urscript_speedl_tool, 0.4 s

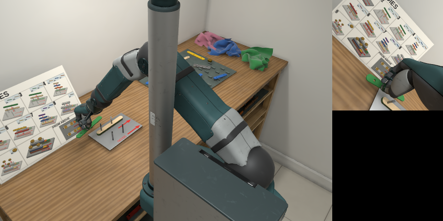R -299 824 877, -1 100 3, -77 -3 64, 1, tips 15 38 123, 23 54 125, 6 54 123. Base. Camera 924, 2 64 77, 100 -3 0

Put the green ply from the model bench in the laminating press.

speedl(in_tool([-0.139, 0.011, -0.002, -0.04, 0.01, 0.22]), a=5)
rq_move(255)
set_thumb([0.000, 0.000, 0.000])
set_index([0.000, 0.000, 0.000])
set_middle([0.000, 0.000, 0.000])
set_base([0.000, 0.000, 0.002])
